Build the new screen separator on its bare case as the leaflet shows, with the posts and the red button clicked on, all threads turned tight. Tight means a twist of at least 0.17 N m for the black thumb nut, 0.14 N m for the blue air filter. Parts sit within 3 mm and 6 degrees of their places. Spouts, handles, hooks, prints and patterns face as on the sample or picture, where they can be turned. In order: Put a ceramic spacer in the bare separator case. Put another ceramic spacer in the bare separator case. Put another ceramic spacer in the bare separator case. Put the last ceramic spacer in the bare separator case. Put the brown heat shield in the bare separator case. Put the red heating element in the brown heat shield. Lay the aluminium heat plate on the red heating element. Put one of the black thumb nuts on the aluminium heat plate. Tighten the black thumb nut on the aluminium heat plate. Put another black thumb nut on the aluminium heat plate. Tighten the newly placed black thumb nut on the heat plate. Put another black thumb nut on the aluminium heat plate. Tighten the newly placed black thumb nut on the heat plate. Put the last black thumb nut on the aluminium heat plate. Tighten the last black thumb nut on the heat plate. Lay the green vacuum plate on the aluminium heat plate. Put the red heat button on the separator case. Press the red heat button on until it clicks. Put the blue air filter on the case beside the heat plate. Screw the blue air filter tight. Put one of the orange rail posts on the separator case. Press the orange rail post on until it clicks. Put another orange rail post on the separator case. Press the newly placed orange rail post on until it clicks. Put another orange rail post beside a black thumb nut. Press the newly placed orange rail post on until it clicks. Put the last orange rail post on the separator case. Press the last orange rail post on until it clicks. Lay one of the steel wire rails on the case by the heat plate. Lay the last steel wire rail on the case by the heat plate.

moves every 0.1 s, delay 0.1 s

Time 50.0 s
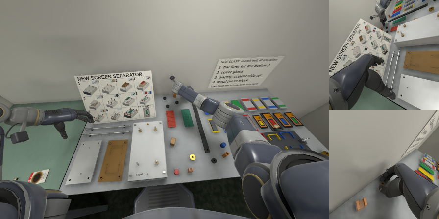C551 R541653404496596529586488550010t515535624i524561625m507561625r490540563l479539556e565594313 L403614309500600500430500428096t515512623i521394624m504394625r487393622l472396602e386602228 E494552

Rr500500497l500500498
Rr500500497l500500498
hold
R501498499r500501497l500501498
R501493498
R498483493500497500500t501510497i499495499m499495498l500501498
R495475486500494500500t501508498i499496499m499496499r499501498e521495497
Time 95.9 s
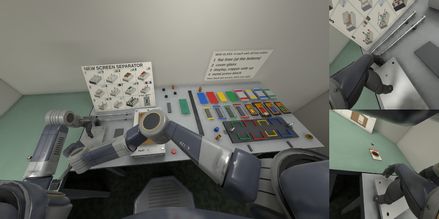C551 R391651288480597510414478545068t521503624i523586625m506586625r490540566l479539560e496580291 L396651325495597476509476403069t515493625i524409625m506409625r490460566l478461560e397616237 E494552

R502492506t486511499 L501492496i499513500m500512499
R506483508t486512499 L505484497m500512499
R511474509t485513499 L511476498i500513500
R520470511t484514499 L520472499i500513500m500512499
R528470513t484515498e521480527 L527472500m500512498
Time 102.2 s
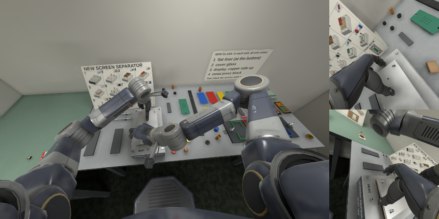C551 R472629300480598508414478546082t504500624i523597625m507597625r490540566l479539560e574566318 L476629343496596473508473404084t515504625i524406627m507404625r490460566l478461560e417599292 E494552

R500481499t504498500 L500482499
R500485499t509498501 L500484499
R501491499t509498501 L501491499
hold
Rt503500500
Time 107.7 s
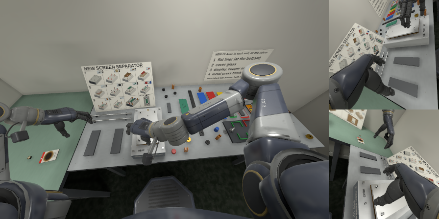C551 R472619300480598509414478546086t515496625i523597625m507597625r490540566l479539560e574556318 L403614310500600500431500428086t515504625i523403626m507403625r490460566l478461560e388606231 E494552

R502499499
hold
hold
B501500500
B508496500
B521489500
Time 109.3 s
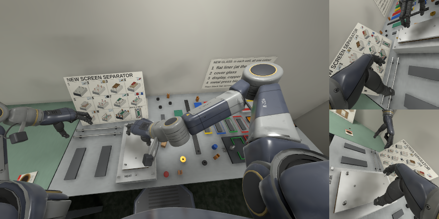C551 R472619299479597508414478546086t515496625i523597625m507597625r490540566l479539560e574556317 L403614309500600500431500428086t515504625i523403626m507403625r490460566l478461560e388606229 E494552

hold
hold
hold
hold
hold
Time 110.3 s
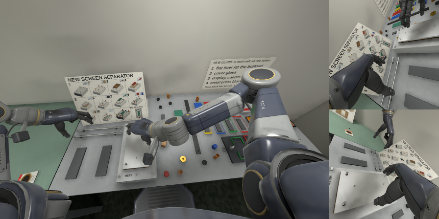C551 R472620300480598509414478546086t515496625i523597625m507597625r490540566l479539560e576561318 L403615310500600500431500428086t515504625i523403626m507403625r490460566l478461560e388606231 E494552

Re506537493
Re504538491
Re502538489
Re502529491
hold
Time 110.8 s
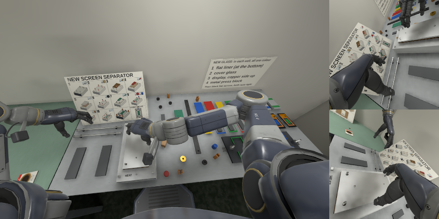C551 R472619300480598508414478546086t515496625i523597625m507597625r490540566l479539560e579581313 L403614310500600500431500428086t515504625i523403626m507403625r490460566l478461560e388606231 E494552

hold
hold
R502500504t500507500i500492500m500492500
R504501510500499499500t500511500i500487500m500488500
R507504520499497498500t500511500i500488500m500488500
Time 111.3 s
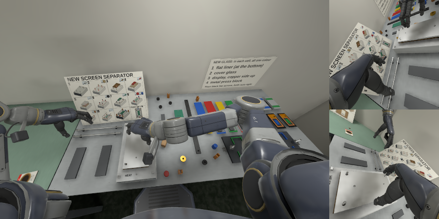C551 R473619301480598509414478546083t515498625i523595625m506595625r490540566l479539560e580584312 L403614310500600500431500428086t515504625i523403626m507403625r490460566l478461560e388606231 E494552

R510507530499496498500t500510500i500488500m500488500
R513510540499495497500t500510500i500495500m500495500
R514512547499494496500t500508500i500495500m500495500
R515513549499494496500t500504500i500497500m500496500e510475500
R515513548499494497500t502522496i499486498m499486497r500500498l500500498e504480501
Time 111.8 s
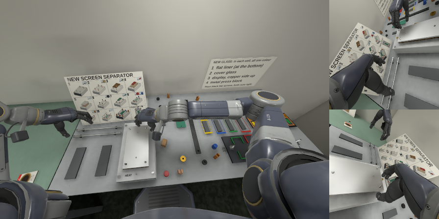C551 R477623317484599506410483540052t515513625i523580625m506580625r490540566l479539560e588575311 L403614310500600500431500428086t515504625i523403626m507403625r490460566l478461560e388606231 E494552

R514513547499494497500t500505499i500497500m500497499r499500500l501500500
R514515546499494496500t500497500i501503500m500502500
R514515545499494496500m500506502r500500501l500500501
R514516545500494496500m500503501
R514516546500494496500
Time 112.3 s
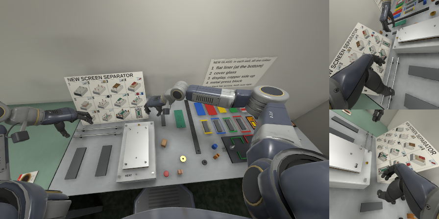C551 R486632346492600501405492529042t515519624i524576625m506576625r490540566l479539559e587573312 L403614310500600500431500428086t515504625i523403626m507403625r490460566l478461560e388606230 E494552

R513515546500494496500e476513508
R513516543500494497500e474509509
R512516538501495497500
R509515528501496497500
R506513517
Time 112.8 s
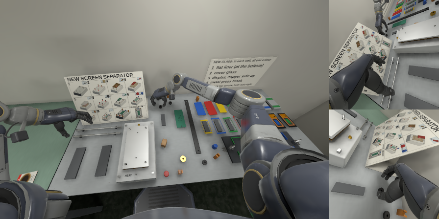C551 R492641370498600500402498519045t515517624i524577625m506577625r490540566l479539560e575580315 L403614309500600500431500428086t515504625i523403626m507403625r490460566l478461560e388606230 E494552

R504509508501499499500
R503504502
R501501499
hold
hold
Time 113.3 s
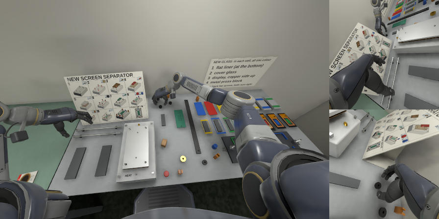C551 R494645375500600500401500516045t515517624i524577625m506577625r490540566l479539560e570582316 L403614309500600500431500428086t515504625i523403626m507403625r490460566l478461560e388606230 E494552

hold
R501503499t500506500i500496500m500495500
R501508499
R501513498i500496500m500495500
R501516498t500504500i500496500m500495500
R501513499t500503500i500496500m500495500
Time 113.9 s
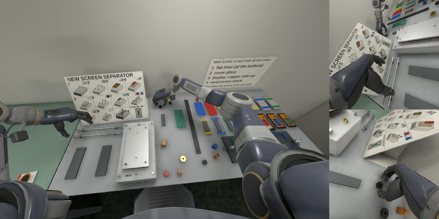C551 R494649375500600500401500516035t515523624i524573625m506572625r490540566l479539560e569584316 L403614309500600500431500428086t515504625i523403626m507403625r490460566l478461560e388606230 E494552

R501507499t500503500i500496500m500495500
R501502499t500504500i500496500m500495500
Ri500496500m500495500
Rt500504500i500496500m500495500
Rt499504500i500496500m500495500
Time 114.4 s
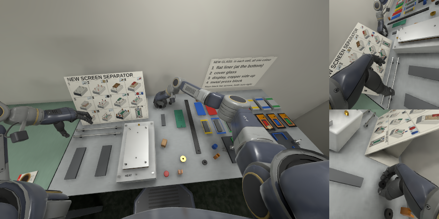C551 R494653375500600500401500516023t516528624i524567625m506564625r490540566l479539560e568586315 L403614309500600500431500428086t515504625i523403626m507403625r490460566l478461560e388606230 E494552

Rt499499500i500496501m501500500
Ri500496501m500501500
R501499499i500495500
R501496499t500502499i500495499m500498499
R500491498t501509498i499496498m500496498r500500499l500500499
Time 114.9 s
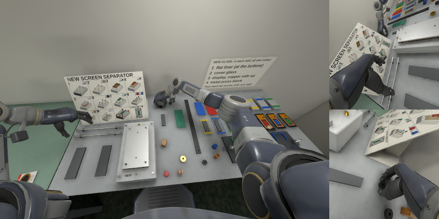C551 R494653375500600500401500516021t515527625i524562626m506563626r490540566l479539560e568586315 L403614309500600500431500428086t515504625i523403626m507403625r490460566l478461560e388606230 E494552

R498482495500497500500t501513497i499496498m500494498r500500497l501500497e501488504
R496473491500493500500t501510498i499497499m500496499
R492464486500489500500t501510498i499495499r500500497l501501497
R488459481500486500500t501511497i499494498m499494497r500500497l501500498
R486460478500484500500t501512497r500500497l500500498
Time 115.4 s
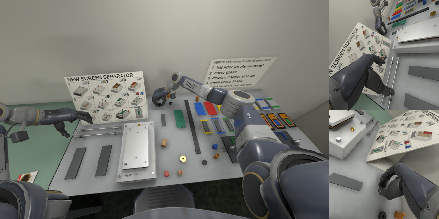C551 R492644372500600500400500509017t515529624i524561625m507562625r490540563l479539557e570580316 L403614309500600500431500428086t515504625i523403626m507403625r490460566l478461560e388606230 E494552

R486467476499483500500r500500497l500500498e491484506
R486476476499482500500t502514496i498494498m500494498r500500497l500500498e488488505
R485484476500482500500t501512497m500495498l500501498e486493504
R485490476500482501500r500501498l500501498e486496503
R485494476499482501500
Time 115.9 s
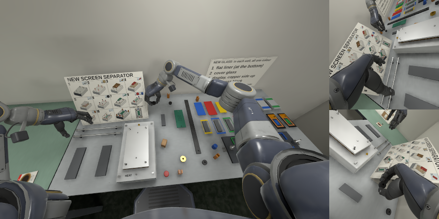C551 R483626359500600500403500474017t515529624i524560625m506561625r490540559l479540553e566573319 L403614309500600500431500428086t515504625i523403626m507403625r490460566l478461560e388606230 E494552

R486496477499482500500l500501499
R486497476500482500500r499501499l500501499
R485497476500482500500
R485497475500482500500
R485496476500482500500r500502499
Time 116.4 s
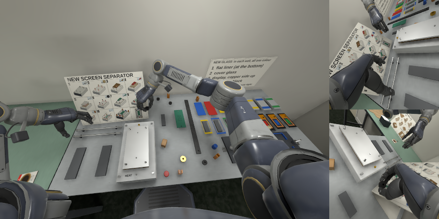C551 R475624346500600500418500443017t515529624i523560625m506561625r490541557l478542551e557573320 L403614309500600500431500428086t515504625i523403626m507403625r490460566l478461560e388606230 E494552

R485496476500482500500e477496500
R486496476500482500500e476494500
R486496476500482500500e475495499
R486496476500483500500
R486497476500483500500
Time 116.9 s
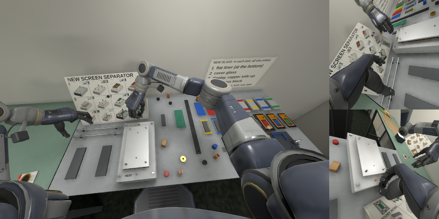C551 R466622333500600500442500418017t515529624i523560625m506561625r490543556l478542551e545571320 L403614309500600500431500428086t515504625i523403626m507403625r490460566l478461560e388606230 E494552

R485497477500482500500
R485497477500482500500
R487498478500484500500
R489501480500486500500
R492504485500489500500
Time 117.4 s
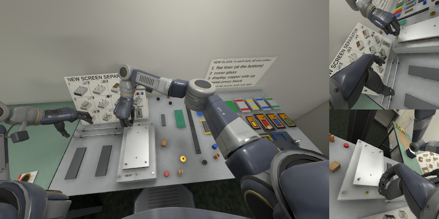C551 R458621321500600500472500404017t515529624i523560625m506561625r490543556l478542551e531570317 L403614309500600500431500428086t515504625i523403626m507403625r490460566l478461560e389606230 E494552

R495505490500493500500
R498505495500497500500
R501504498
hold
R501500499
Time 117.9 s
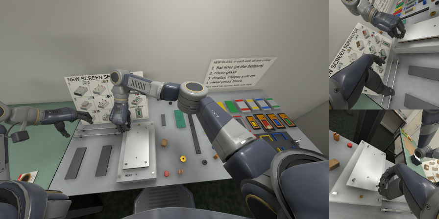C551 R455624317500600500484500401017t515529624i523560625m506561625r490543556l478542551e525571315 L403614310500600500431500428086t515504625i523403626m507403625r490460566l478461560e389606231 E494552

Rt500512497i500495499
hold
hold
R502500499
R503502499500499501500e500497501
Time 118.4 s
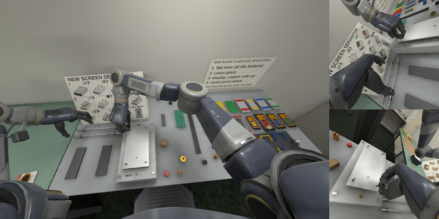C551 R455624317500600500483500401017t514529624i524560626m506562625r490543556l478542551e525571315 L403614309500600500431500428086t515504625i523403626m507403625r490460566l478461560e389606231 E494552

R503503498e500498501
R503504498
R502505499
R502504499
R501503499t502512497i498494498m500493498
